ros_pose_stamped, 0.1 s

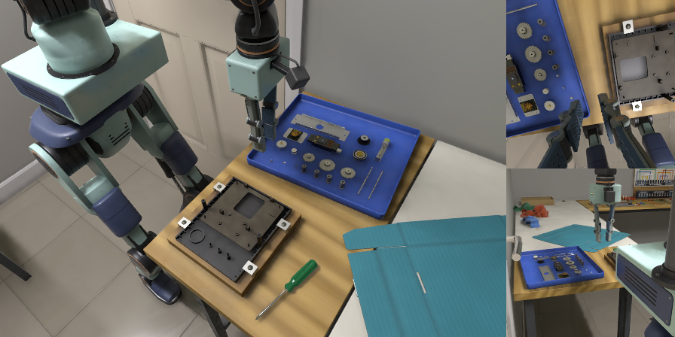R 440 56 138, 1 1 -100, 1 -100 -1, 26. Base. Camera 701 -335 585, -39 52 -75, 84 54 -6
pose: {position: {x: 0.4399, y: 0.0562, z: 0.1376}, orientation: {x: -1.000, y: -0.006, z: -0.003, w: 0.004}}
gripper: {position: 0.0259}
base: {forward: 0.0000, left: 0.0000, turn_left: 0.000}

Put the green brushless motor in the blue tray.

pose: {position: {x: 0.4420, y: 0.0356, z: 0.1378}, orientation: {x: -1.000, y: -0.006, z: -0.003, w: 0.001}}
gripper: {position: 0.0254}
base: {forward: 0.0000, left: -0.0001, turn_left: 0.000}
